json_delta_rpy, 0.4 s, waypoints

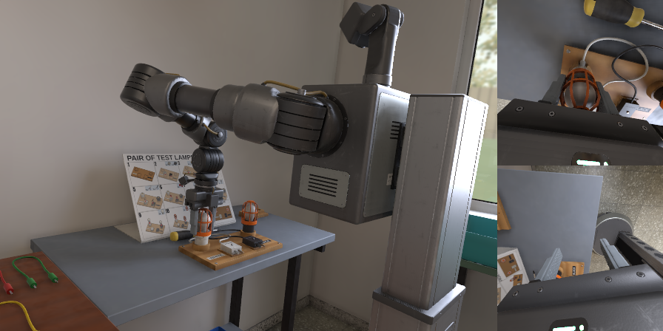R 387 -254 181, 0 0 -100, -94 -35 0, 72. L 449 174 78, 1 0 -100, 7 -100 0, 54. Base. Camera -347 762 403, 72 -68 -12, -68 -73 9

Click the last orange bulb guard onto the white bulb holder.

{"right": {"position": {"x": 2.1, "y": 0.6, "z": -0.4}, "rotation": {"roll": 0.0, "pitch": 0.1, "yaw": 0.0}}, "left": {"position": {"x": -0.6, "y": 0.5, "z": -1.1}, "rotation": {"roll": -0.1, "pitch": 0.3, "yaw": 0.0}, "grip": 0.41}}
